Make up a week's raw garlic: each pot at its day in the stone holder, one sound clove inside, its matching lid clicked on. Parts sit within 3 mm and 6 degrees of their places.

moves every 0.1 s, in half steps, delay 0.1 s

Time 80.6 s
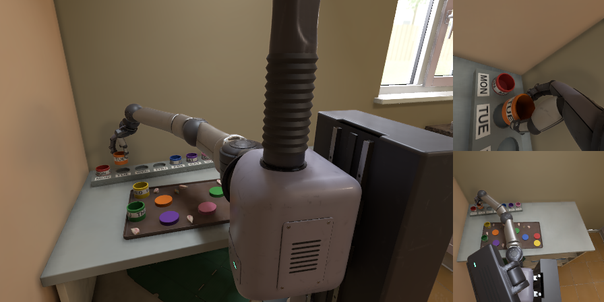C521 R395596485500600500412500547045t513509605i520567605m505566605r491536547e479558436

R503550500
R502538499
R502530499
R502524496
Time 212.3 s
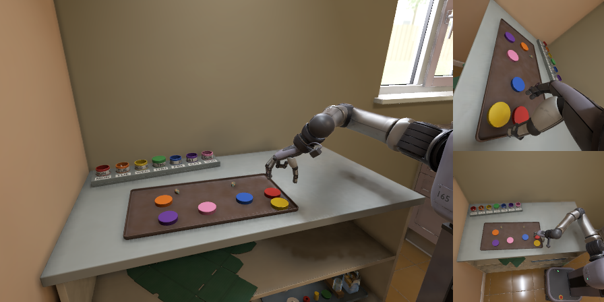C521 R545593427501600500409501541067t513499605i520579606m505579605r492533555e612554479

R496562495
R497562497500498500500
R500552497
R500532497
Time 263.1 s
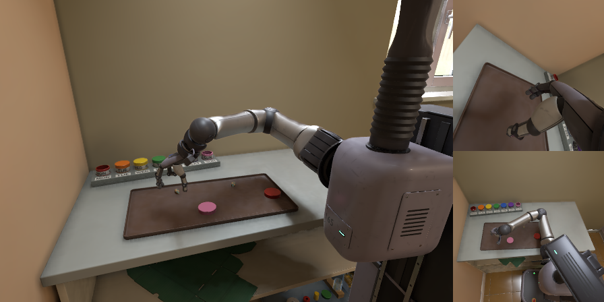C521 R461593413500600500405500531067t513500604i520579606m505579605r491534555e538554458

B499500500
B491499500
B476497500
B459494500
R513494503 B450493500
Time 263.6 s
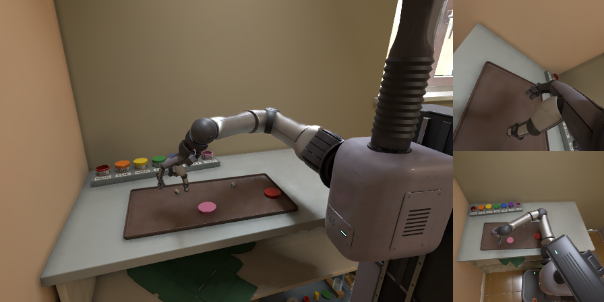C521 R463593414501600500405500531067t513500604i520579606m505579605r491534555e542554459

B450493500
B460495500
B477497500
hold
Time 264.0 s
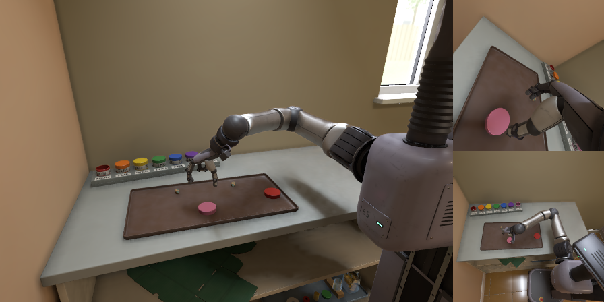C521 R483592420499600500405499531067t513500604i520579606m505579605r491534555e561554465

hold
hold
hold
hold
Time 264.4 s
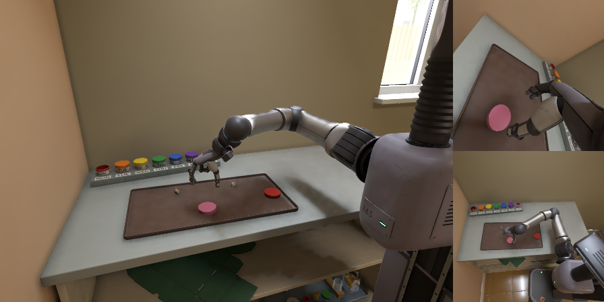C521 R484593420500600500405500531067t513500604i520579606m505579605r491534555e562554465

hold
hold
hold
R500512497
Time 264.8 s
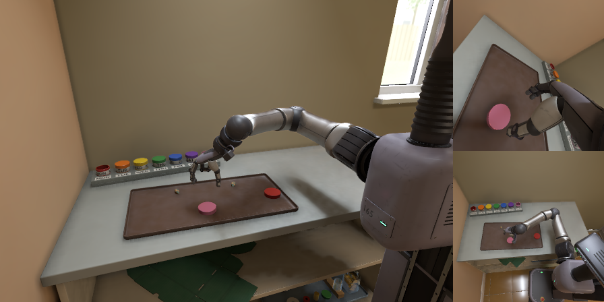C521 R485593420500600500405500531067t513500604i520579606m505579605r491534555e563554466

R502528499
R500550497
R502564499
R500564497
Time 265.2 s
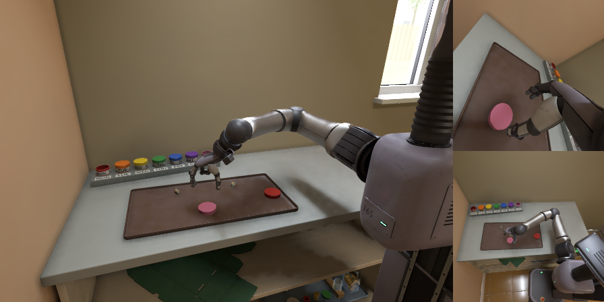C521 R485596420500600500405500531067t513500604i520579606m505579605r491534555e563555466

R502552499
R500530497
R500514497
hold
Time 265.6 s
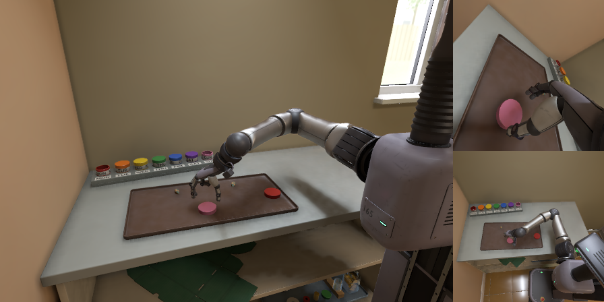C521 R485606420500600500405500531067t513500604i520579606m505579605r491534555e562556466

hold
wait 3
R502516499
R502534499
R502546499
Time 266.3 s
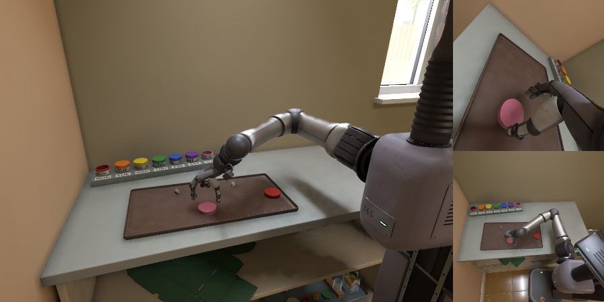C521 R485606420500600500405500531067t513500604i520579606m505579605r491534555e562556466

R502544499
R502530499
hold
hold
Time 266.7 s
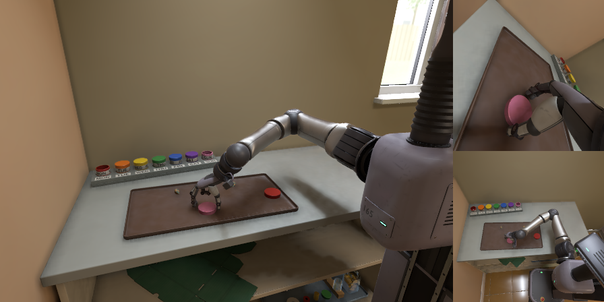C521 R485614420500600500405500531067t513500604i520579606m505579605r491534555e562557465

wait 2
Rt500505500i500497500m500495500
R500500497
Rt500505500m500495500
Rt500505500i500497500m500495500
